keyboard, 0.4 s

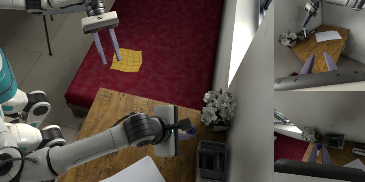R 158 708 337, 61 72 33, -1 42 -91, 17. L -98 710 629, 29 58 -76, -92 -5 -39, 44. Camera 908, -1 82 57, 100 1 0

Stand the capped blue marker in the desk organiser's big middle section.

R> d73 r15 s60 k15 e4 l3 x17
